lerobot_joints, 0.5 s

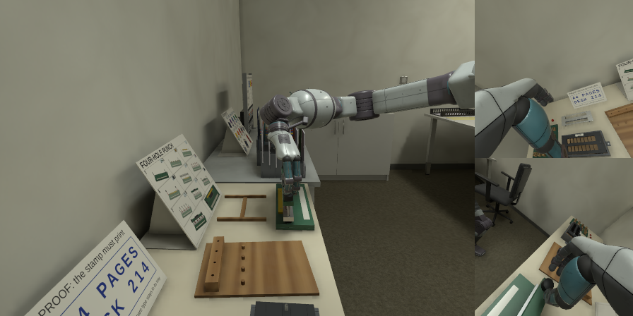R joints 83 66 -57 101 110 -73 -60, 653 -317 146, 1 2 -100, 5 100 3, 40, tips 22 27 154, 34 88 155, 9 88 154. L joints 136 41 -71 99 76 -103 61, 725 149 589, 0 0 -100, -99 -12 0, 119, tips 22 14 152, 30 -130 154, 6 -130 154. Torso joints 448. Camera 868 541 479, -7 -96 -26, -100 8 -4
{"right_j1.pos": 82.8, "right_j2.pos": 65.6, "right_j3.pos": -57.2, "right_j4.pos": 100.7, "right_j5.pos": 109.7, "right_j6.pos": -72.7, "right_j7.pos": -60.3, "right_grip.pos": 34, "right_thumb_x.pos": 22.3, "right_thumb_y.pos": 27.0, "right_thumb_z.pos": 153.6, "right_index_x.pos": 34.0, "right_index_y.pos": 88.1, "right_index_z.pos": 154.7, "right_middle_x.pos": 9.3, "right_middle_y.pos": 87.7, "right_middle_z.pos": 154.3, "left_j1.pos": 136.4, "left_j2.pos": 40.6, "left_j3.pos": -71.1, "left_j4.pos": 99.4, "left_j5.pos": 76.3, "left_j6.pos": -103.1, "left_j7.pos": 60.6, "left_grip.pos": 100, "left_thumb_x.pos": 21.5, "left_thumb_y.pos": 13.6, "left_thumb_z.pos": 151.9, "left_index_x.pos": 29.9, "left_index_y.pos": -129.6, "left_index_z.pos": 153.6, "left_middle_x.pos": 5.8, "left_middle_y.pos": -130.1, "left_middle_z.pos": 154.5, "t1.pos": 448.3}

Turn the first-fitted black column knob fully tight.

{"right_j1.pos": 86.7, "right_j2.pos": 69.9, "right_j3.pos": -54.7, "right_j4.pos": 108.4, "right_j5.pos": 113.0, "right_j6.pos": -75.6, "right_j7.pos": -53.6, "right_grip.pos": 50, "right_thumb_x.pos": 20.9, "right_thumb_y.pos": 17.6, "right_thumb_z.pos": 153.6, "right_index_x.pos": 34.0, "right_index_y.pos": 98.2, "right_index_z.pos": 154.7, "right_middle_x.pos": 9.3, "right_middle_y.pos": 98.5, "right_middle_z.pos": 154.3, "left_j1.pos": 136.3, "left_j2.pos": 40.6, "left_j3.pos": -71.1, "left_j4.pos": 99.5, "left_j5.pos": 76.3, "left_j6.pos": -103.0, "left_j7.pos": 60.7, "left_grip.pos": 100, "left_thumb_x.pos": 21.5, "left_thumb_y.pos": 13.6, "left_thumb_z.pos": 151.9, "left_index_x.pos": 29.9, "left_index_y.pos": -129.6, "left_index_z.pos": 153.6, "left_middle_x.pos": 5.8, "left_middle_y.pos": -130.1, "left_middle_z.pos": 154.5, "t1.pos": 448.6}
